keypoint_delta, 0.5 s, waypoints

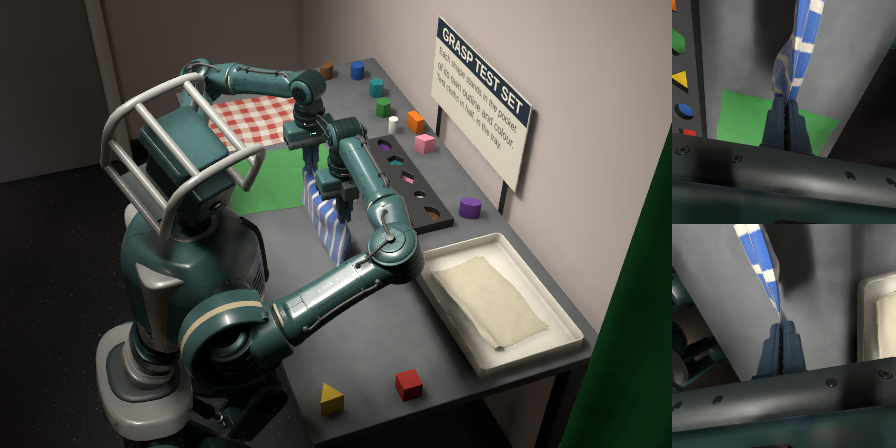R 20 1060 1242, 0 100 1, 95 -1 33, 2. L -54 1064 1420, 1 100 0, -94 1 -35, 3. Base. Camera 1247, 0 66 75, 100 0 0

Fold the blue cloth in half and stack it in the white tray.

R520482483509500502500499499 L519482482502500501510499504 B500500500
